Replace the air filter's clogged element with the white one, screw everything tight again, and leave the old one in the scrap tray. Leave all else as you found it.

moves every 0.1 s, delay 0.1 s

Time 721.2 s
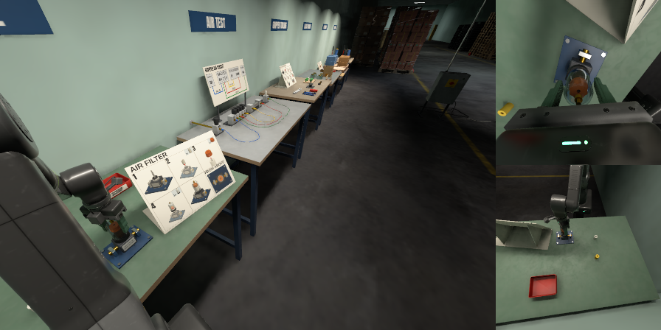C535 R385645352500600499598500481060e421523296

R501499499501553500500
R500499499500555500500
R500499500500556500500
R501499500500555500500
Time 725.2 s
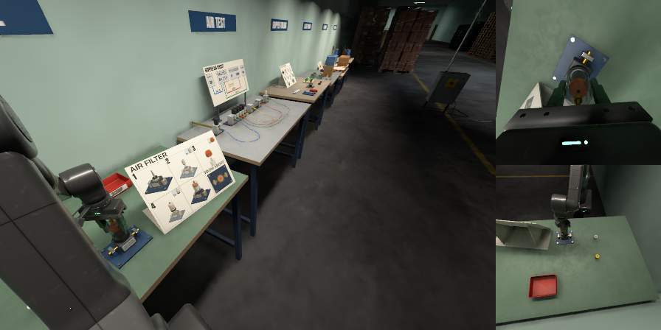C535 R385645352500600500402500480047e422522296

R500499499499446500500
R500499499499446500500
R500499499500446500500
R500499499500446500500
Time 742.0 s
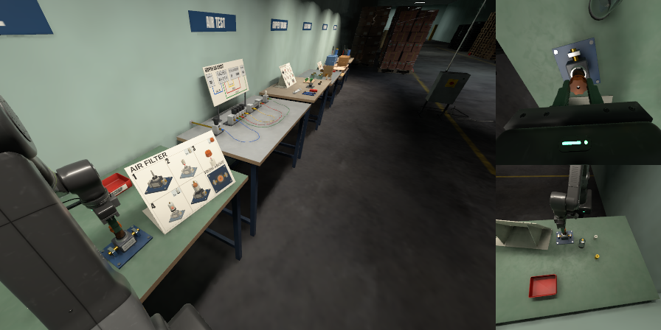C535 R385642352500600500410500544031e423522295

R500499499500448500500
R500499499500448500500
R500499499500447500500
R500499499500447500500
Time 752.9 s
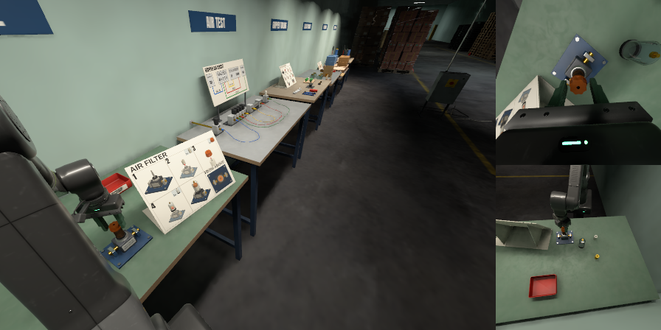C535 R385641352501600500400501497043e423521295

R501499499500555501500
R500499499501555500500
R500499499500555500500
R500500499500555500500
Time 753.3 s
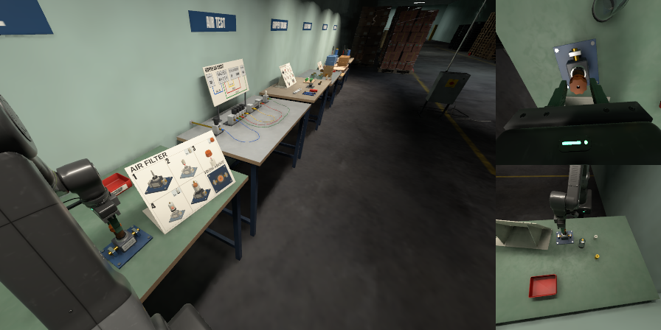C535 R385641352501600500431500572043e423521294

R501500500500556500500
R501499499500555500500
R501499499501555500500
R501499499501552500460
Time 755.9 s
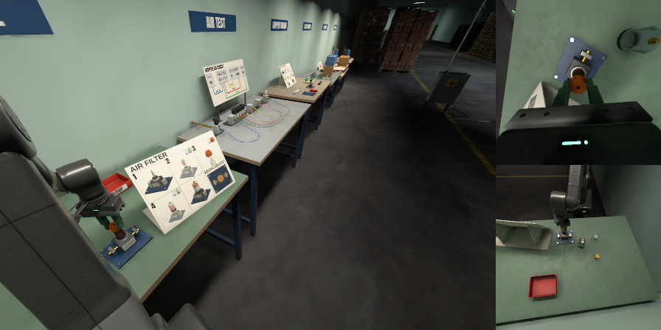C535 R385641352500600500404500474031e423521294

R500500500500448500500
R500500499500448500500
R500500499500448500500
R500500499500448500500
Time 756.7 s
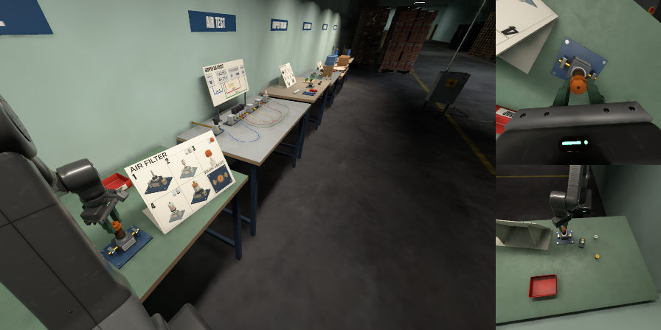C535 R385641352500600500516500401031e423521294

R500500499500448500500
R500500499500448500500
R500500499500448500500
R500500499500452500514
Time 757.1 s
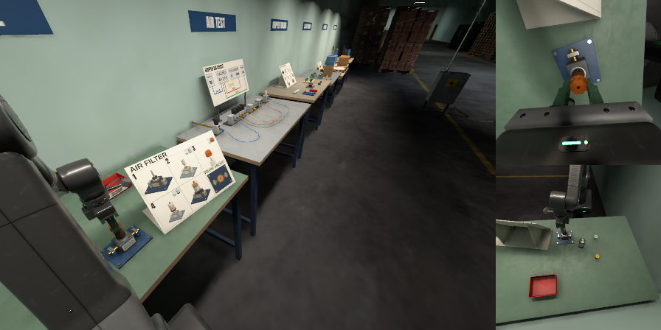C535 R385641352500600500587500450031e423521294

R500500499500470500512
R500500498500489500500
hold
R501499499500504500500
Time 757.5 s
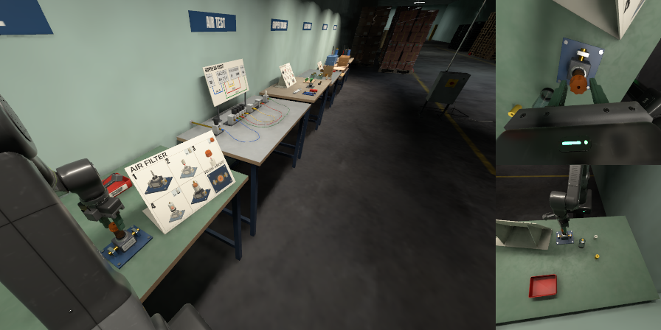C535 R385641352500600500599500485045e423521294

R501499500500524500500
R501499500500544500500
R500499499500553500500
R500499499500555500500
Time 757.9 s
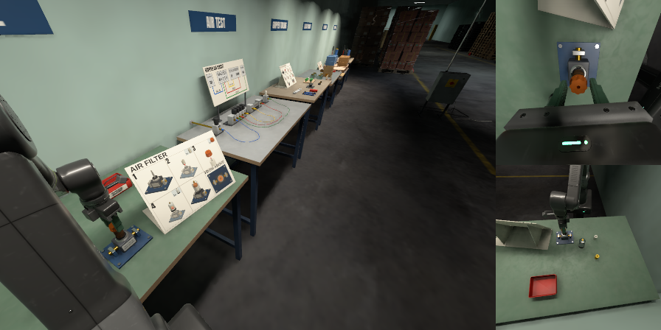C535 R385641352500600500583500444043e423521294

R501499499500556500500
R501500500500556500500
R501500500500555500500
R500499499500555500500
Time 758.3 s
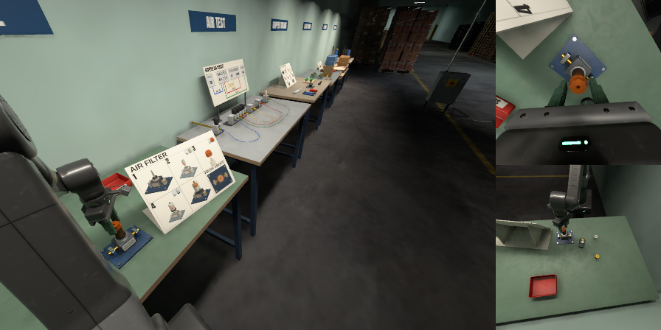C535 R385641352500600500513500401043e423521294

R501499499500555500500
R501500499500555500500
R501500499500556500500
R500499499500556500500
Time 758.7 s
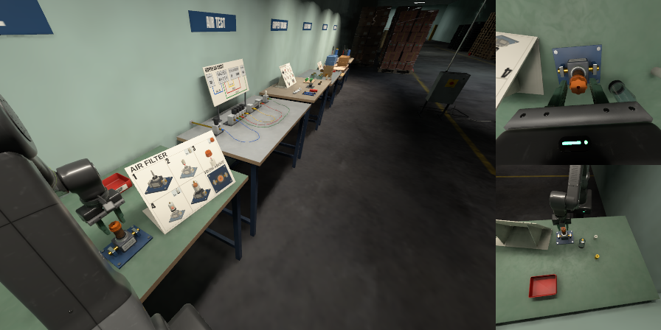C535 R385641352500600500444500417043e423521294

R500499499500555500500
R501499499500555500500
R501500499500555500500
R501500500500555500500
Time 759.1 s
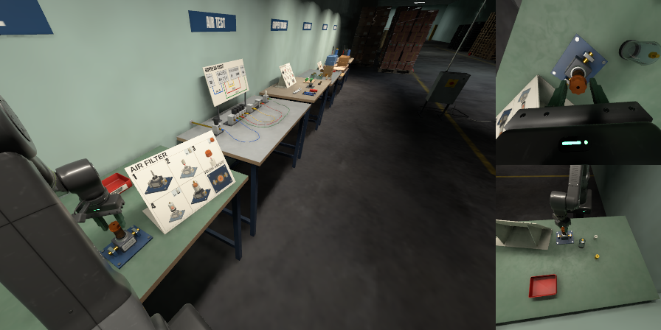C535 R385641352500600500400500496043e423521294

R500499500500555500500
R500499499500556500500
R501499499500556500500
R501500499500555500500
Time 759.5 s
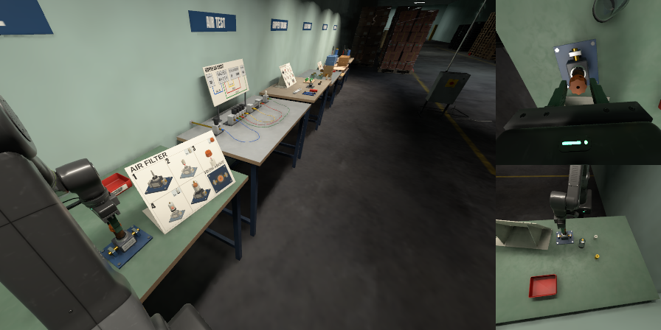C535 R385641352500600500430500572043e423521294

R500500499501555500500
R500499499501553500460
R501499499500539500460
R501499500500523500460
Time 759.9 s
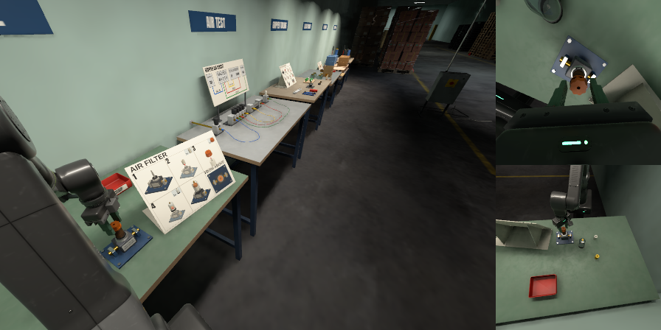C535 R385641352500600500494500600043e423521294

R501500499500511500467
hold
hold
hold
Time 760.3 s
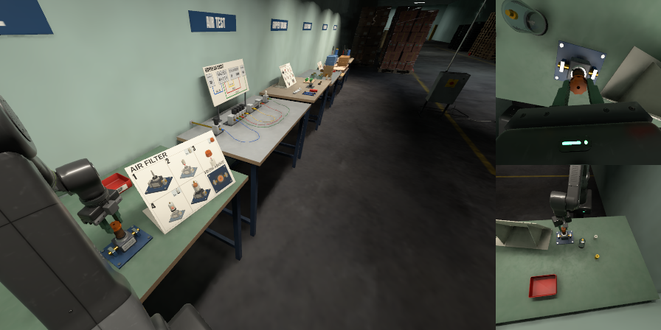C535 R385641352500600500516500599032e423521294

hold
R501499499500478500500
R501499499500456500500
R501499499500448500500
R501499499500448500500
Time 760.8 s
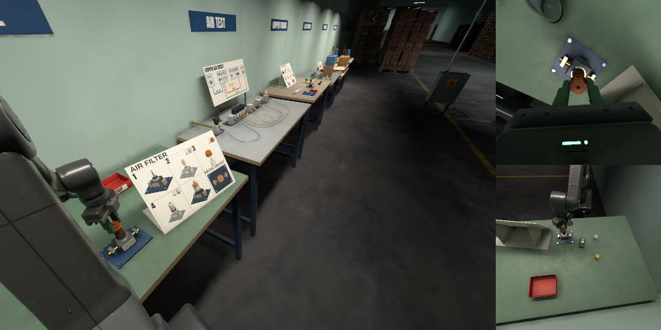C535 R385641352500600500474500597032e423521294

R501499499500448500500
R501499499500448500500
R501499499500449500500
R501500499500449500500
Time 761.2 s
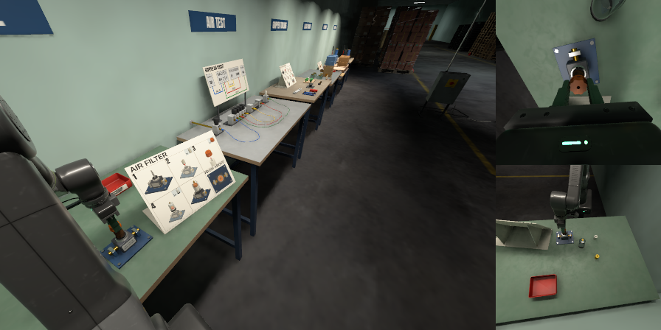C535 R385641352500600500414500550032e423521294

R500500499500448500500
R500499499500448500500
R500499499499448500500
R500499500499448500500
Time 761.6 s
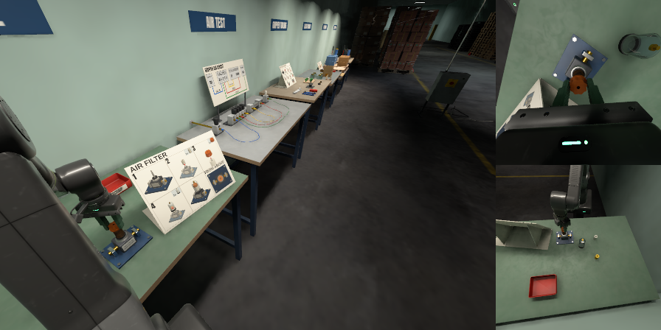C535 R385641352500600500403500475032e423521294

R500499499500448500500
R500500499500448501500
R500500499500448501500
R500500499500448500500
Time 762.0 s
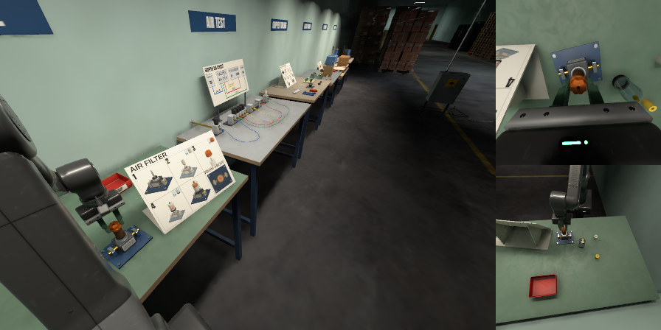C535 R385641352500600500449500414032e423521294

R500499499500448500500
R500499499500448500500
R500499499500448500500
R500500499500448500500
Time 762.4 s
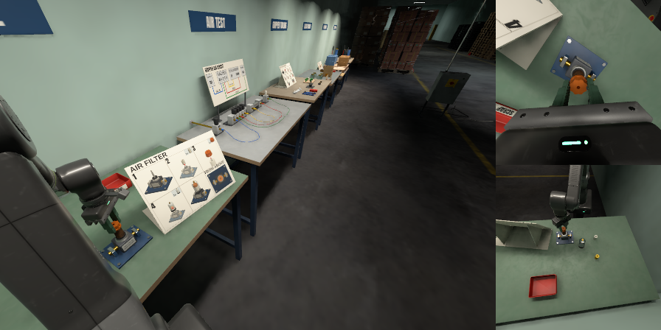C535 R385641352500600500534500406032e423521294

R500500499500448500500
R500499499500448500500
R500500499500448500500
R500500499500448500500
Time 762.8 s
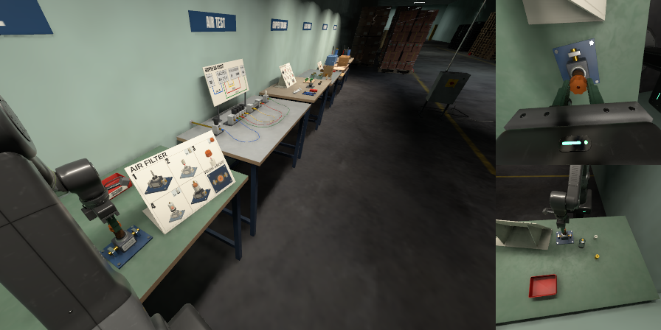C535 R385641352500600500590500457032e423521294

R500500499499448500500
R500500499499452500514
R500500499500470500512
hold
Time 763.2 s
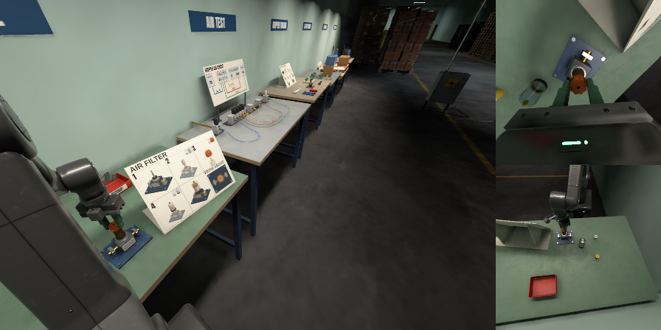C535 R385641352500600500598500520032e423521294

R500500499500498500500
R501499499500504500500
R501499499500523501500
R501499499500544500500
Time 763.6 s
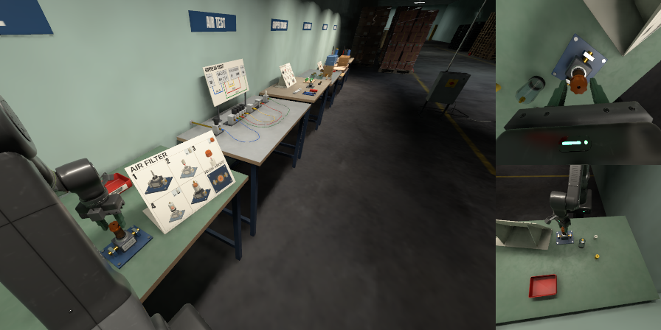C535 R385641352500600500599500515044e423521294

R501499499500554500500
R500499499501555500500
R501499500500555500500
R501500499500555500500
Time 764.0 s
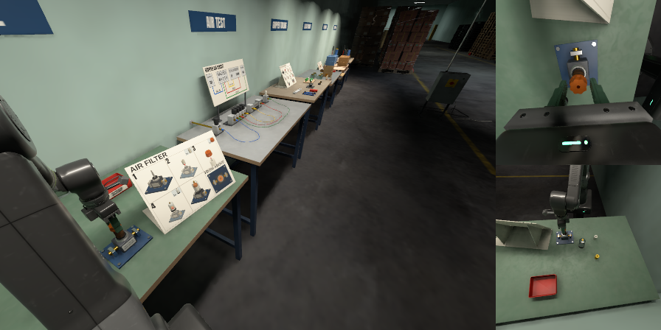C535 R385641352500600500574500432044e424521294

R501500499500556500500
R500499499500556500500
R500499500500555500500
R500500499500555500500
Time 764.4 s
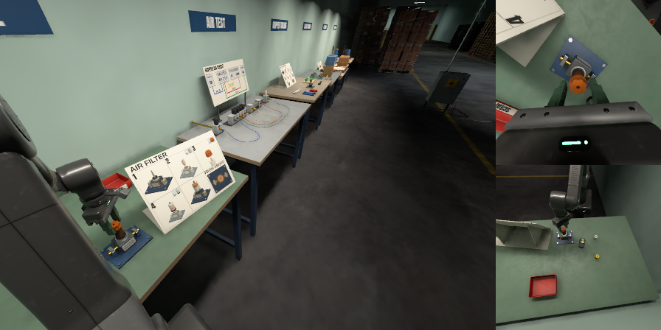C535 R385641352500600500499500400044e424521294

R501500499500555500500
R501499499500555500500
R501499499500555500500
R500499499500556500500
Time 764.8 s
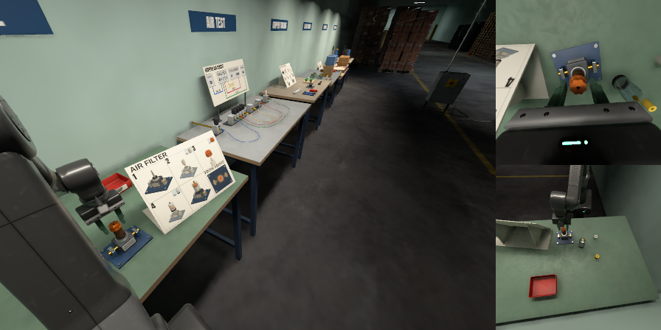C535 R385641352500600500426500433044e423521294

R501499500500556500500
R501499500500555500500
R501500499500555500500
R500500499500555500500
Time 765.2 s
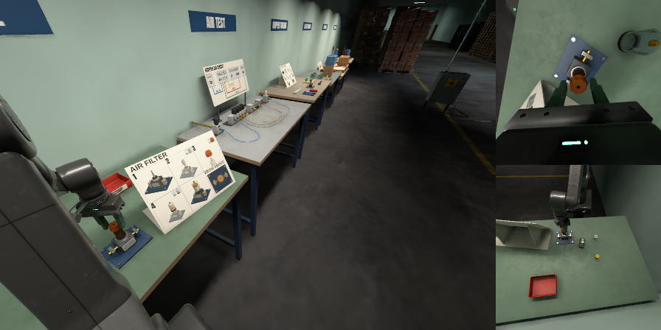C535 R385641352500600500401500510044e423521294

R500499499500555500500
R500499499500556500500
R501500499501556500500
R501500499501552500460
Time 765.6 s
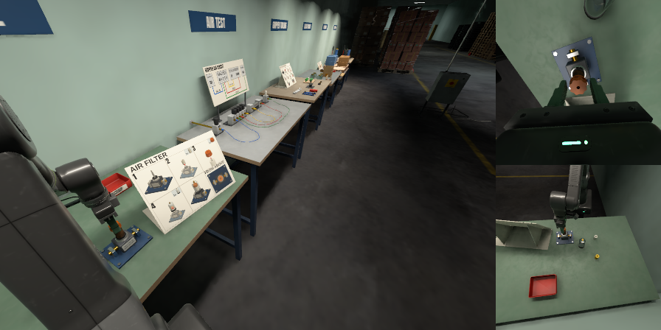C535 R385641352501600500441500581044e423521294

R501499499500539501460
R501499500500524501460
R501499500500511500500
R500499499500503499467
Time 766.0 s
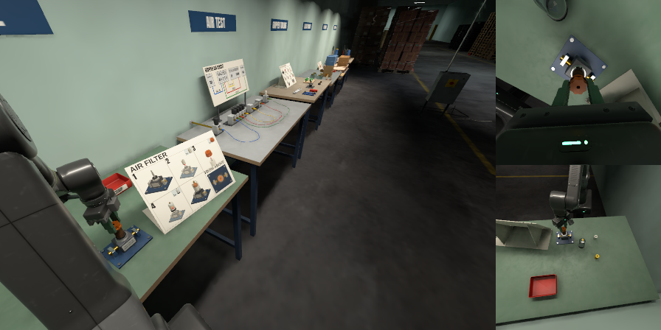C535 R385641352500600500478500597033e424521294

hold
hold
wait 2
R500499499500478501500
R500499499500456501500
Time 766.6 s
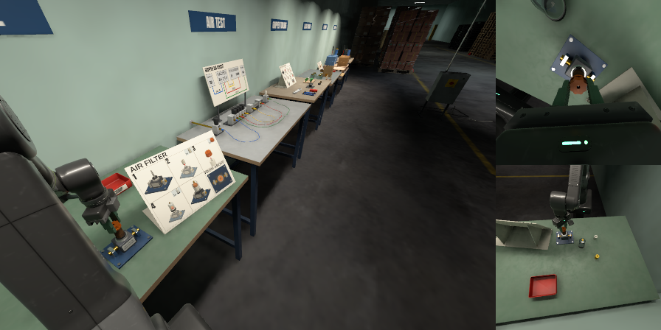C535 R385641352501600500475500597032e423521294

R500499499500448500500
R500499499500448500500
R500499499500448500500
R500499499500448500500
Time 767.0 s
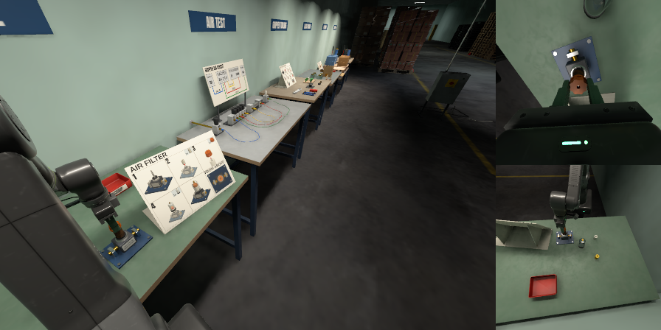C535 R385641352500600500414500552032e423521294

R500498499500448500500
R500498499500448500500
R500498499500448500500
R500498499500448500500
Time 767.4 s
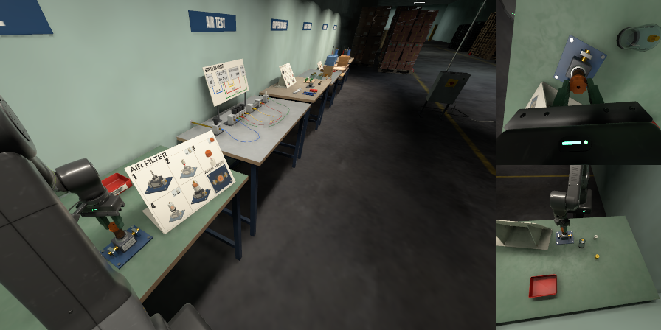C535 R385641352500600500403500476032e423521294

R500498499500448500500
R500498499500449500500
R500498499500449500500
R500498499500448500500
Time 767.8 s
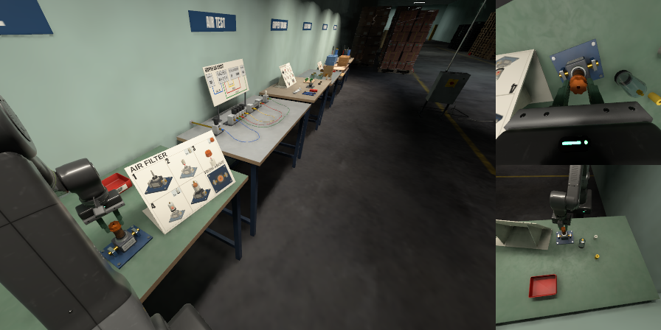C535 R385641352500600500447500415032e423521294

R500497499500448500500
R500497499500448500500
R500497499500448501500
R500497499500448501500
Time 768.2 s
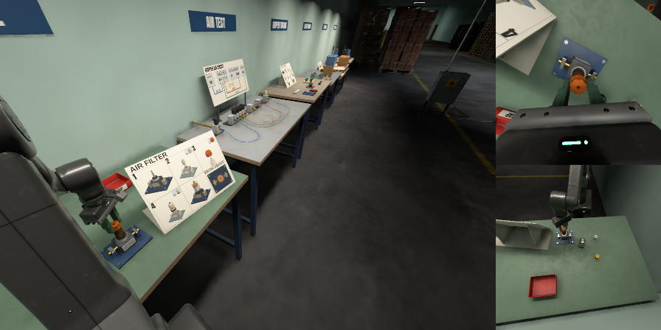C535 R385641352500600500513500401032e423521294

R500497499500448500500
R500497499500448500500
R500497499500448500500
R500497499500448501500
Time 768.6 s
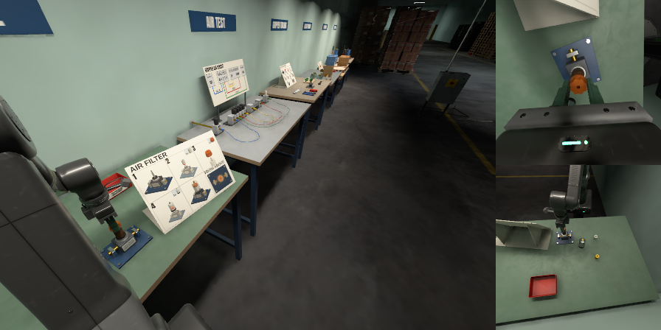C535 R385641352500600499585499447032e423521294

R500497499500448501500
R500497499500448501500
R500496499500448500500
R501497499500452500500
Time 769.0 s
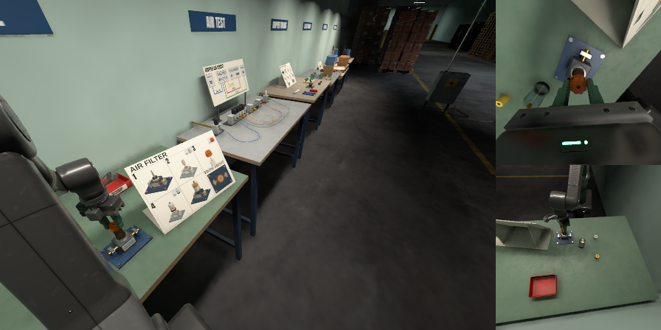C535 R385641352500600500599500513032e423521294

R501499499500470500500
R501500499500489501500
hold
hold
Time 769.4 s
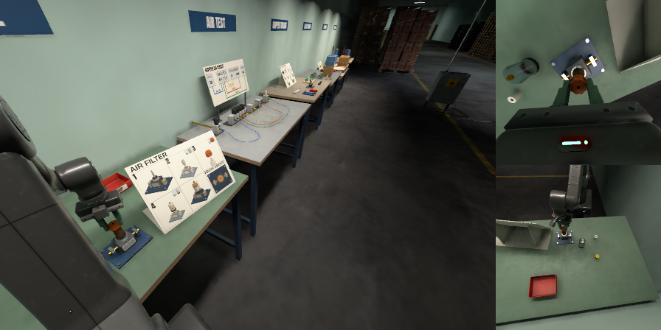C535 R385640352500600500583500556031e424521294

R498487501
R493477504
R479480512
R467491520500501500500
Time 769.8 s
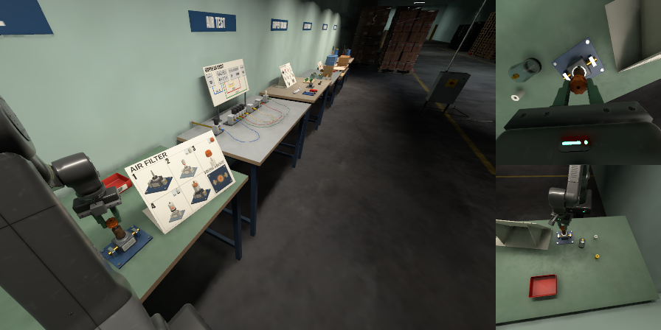C535 R383635353500600500583500556031e425520293

R466504521
R473511517500501500500
R485508509
R496502502
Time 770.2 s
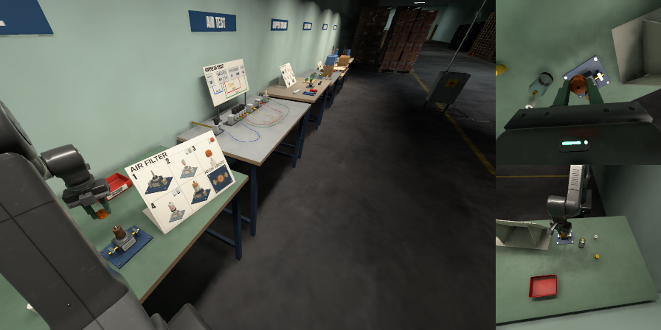C536 R369636362500600499583500555031e415527300

hold
hold
R492509504500501500500
R484519510500502500500
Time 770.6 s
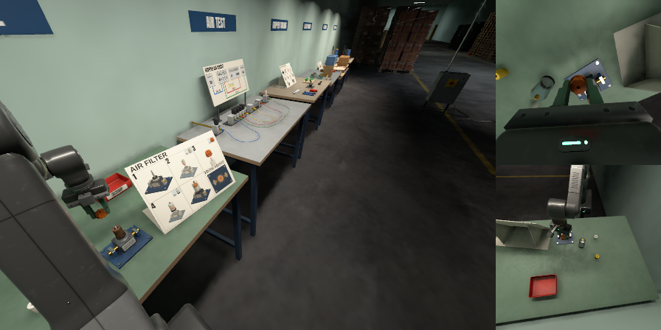C535 R368637362500600500584500555031e414528301

R478530514500503500500
R476538514501503500500
R480544512501502500500
R486545508
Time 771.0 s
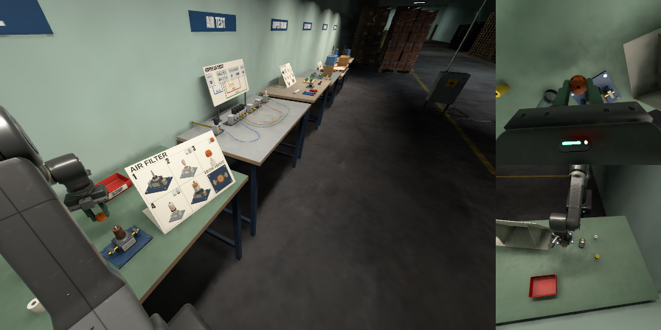C536 R359651368501600500586500552031e402539310

R494539504500501501500
R498530501
R501519500
R501511499
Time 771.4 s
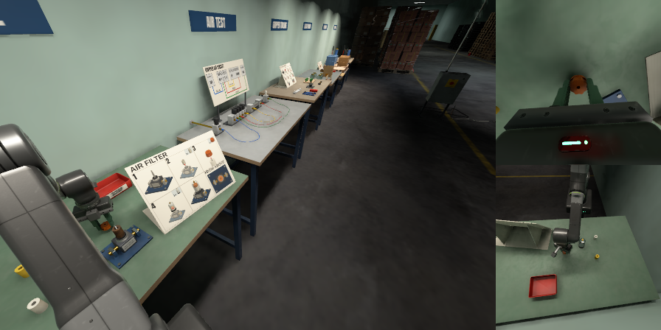C536 R356667370500600499586500551031e396546315

R501505499
hold
hold
R501501499500500500519
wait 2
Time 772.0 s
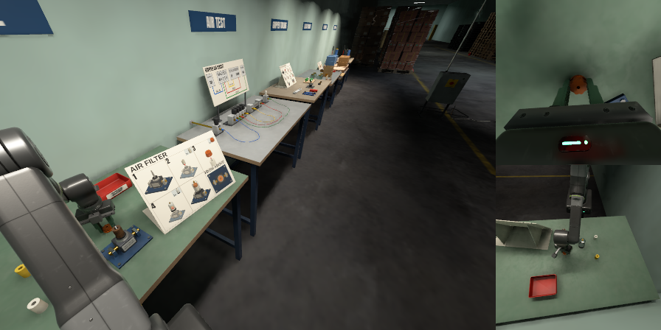C535 R356669370500600500586500551031e396547315

hold
hold
hold
hold
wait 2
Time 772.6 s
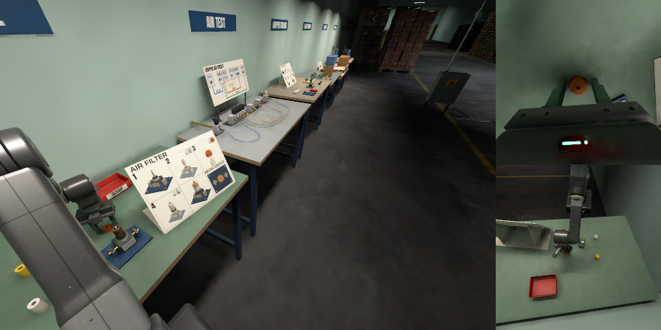C536 R356669370500600500586500551050e396547315

R500485499500500500503
R501470498502501500500
R503460491509504502500
R506457482516506504500
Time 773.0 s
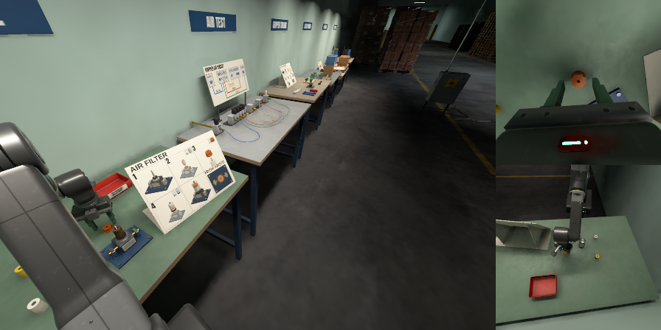C536 R357659368499600505588498548053e400540309

R509459475522508506500
R511464473524510507500
R511470474523509508500
R513474477521508508500
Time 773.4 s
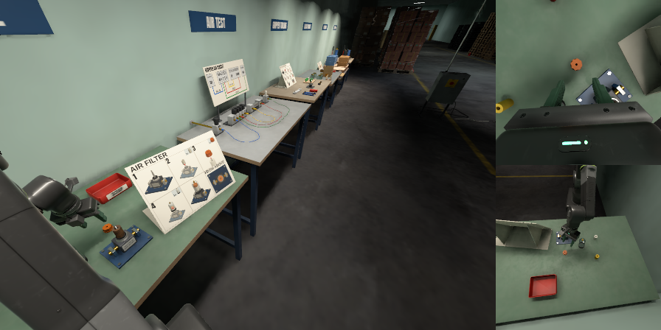C535 R360644359493594535593494536053e410527295

R518478480518507508500
R524482482516506507500
R535487485514505507500
R543493488512504507500
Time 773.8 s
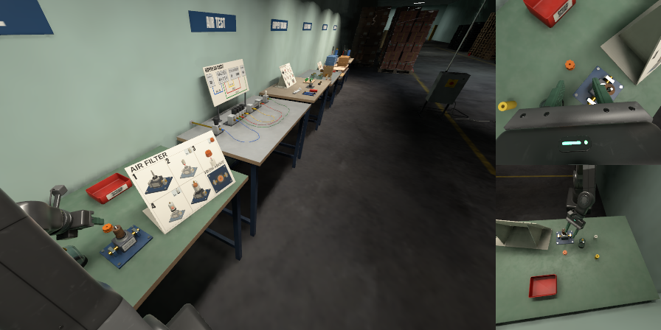C535 R369636351488580559597496526053e421519284

R541504496509503505500
R531515504507502503500
R516525511504501502500
R504529515
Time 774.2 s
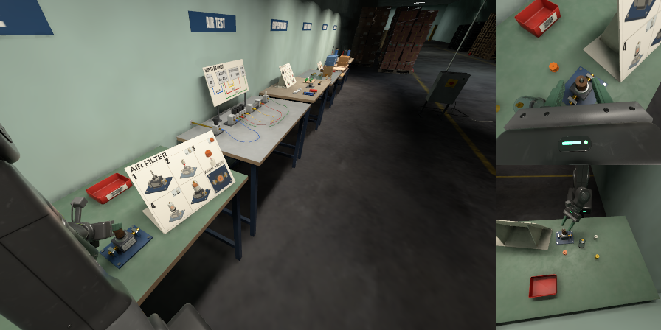C535 R384641351485571569598499521053e428518289

R498523514
R498514509500500500460
R499505503500500500460
R500501500500499500460
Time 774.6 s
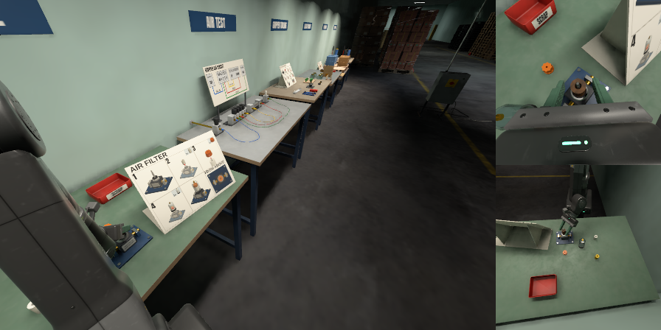C535 R384648355486571569598499521045e423523298

R501499499500500501460
R501499499500500501474
R500499499500500500500
hold
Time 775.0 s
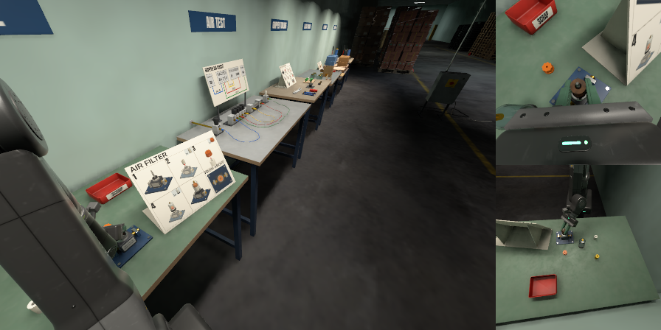C535 R384648355485571569598500521025e423522298

hold
hold
R501500500
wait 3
R500490499
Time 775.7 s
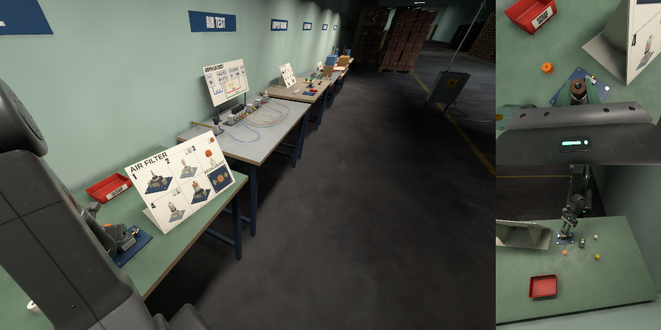C535 R384648355485571569598500521025e423522298

R500479499
R501468499
R500463500
R499466502
